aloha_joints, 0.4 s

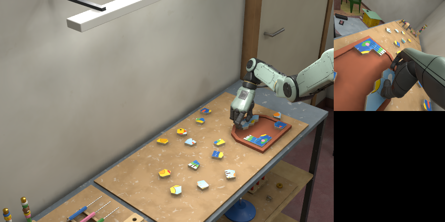R joints 30 37 46 30 -105 -123, 579 -182 31, 0 0 -100, -10 99 0, 27, tips 23 24 129, 22 88 130, 8 52 89, -13 49 79. Torso joints 723. Base. Camera -359 1302 1227, 58 -61 -54, -74 -68 -2
[0.518, 0.650, 0.807, 0.531, -1.829, -2.151, 0.23, 0.023, 0.024, 0.129, 0.022, 0.088, 0.130, 0.008, 0.052, 0.089, -0.013, 0.049, 0.079, 0.723, 0.000, 0.000, 0.000]

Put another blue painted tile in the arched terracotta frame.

[0.519, 0.641, 0.880, 0.556, -1.858, -2.072, 0.25, 0.022, 0.023, 0.129, 0.021, 0.089, 0.130, 0.008, 0.052, 0.089, -0.013, 0.049, 0.079, 0.723, 0.000, 0.000, 0.000]
